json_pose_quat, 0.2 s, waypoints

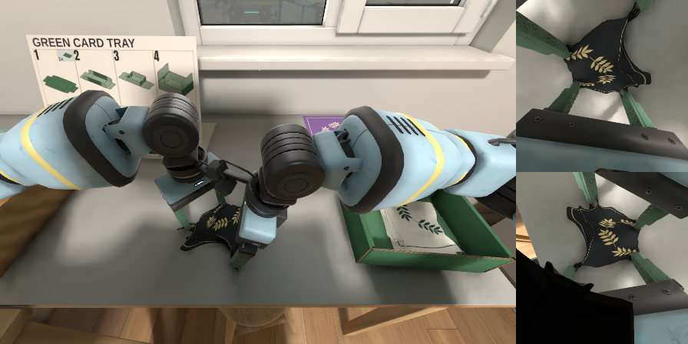R 424 33 795, 3 35 -94, 99 -10 0, 102. L 474 115 794, -3 -2 -100, -68 73 1, 78. Base. Head 0 46. Camera 240 0 1154, 70 0 -72, 0 -100 0
{"right": {"position": [0.424, 0.033, 0.795], "rotation": [0.119, -0.731, -0.659, -0.131], "gripper": 0.102}, "left": {"position": [0.474, 0.115, 0.794], "rotation": [0.017, 0.365, -0.931, 0.002], "gripper": 0.078}, "base": [0.000, 0.000, 0.000], "head": [-0.001, 0.799]}

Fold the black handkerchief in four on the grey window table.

{"right": {"position": [0.424, 0.032, 0.786], "rotation": [0.119, -0.732, -0.659, -0.130]}, "left": {"position": [0.474, 0.115, 0.785], "rotation": [0.020, 0.365, -0.931, -0.002]}}
